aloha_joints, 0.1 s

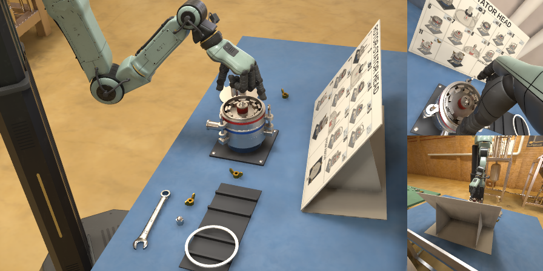R joints 22 5 129 -15 -100 18, 498 -210 195, 0 0 -100, 68 -73 0, 81, tips 19 -12 148, 20 125 149, 8 53 95, -14 48 79. Torso joints 700. Base. Camera 57 -1491 1110, 19 76 -62, 95 -31 -9
[0.391, 0.094, 2.252, -0.262, -1.741, 0.307, 0.71, 0.019, -0.012, 0.148, 0.020, 0.125, 0.149, 0.008, 0.053, 0.095, -0.014, 0.048, 0.079, 0.700, 0.000, 0.000, 0.000]

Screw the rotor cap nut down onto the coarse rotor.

[0.391, 0.094, 2.253, -0.261, -1.741, 0.307, 0.71, 0.019, -0.013, 0.148, 0.019, 0.125, 0.148, 0.008, 0.052, 0.090, -0.014, 0.049, 0.079, 0.700, 0.000, 0.000, 0.000]
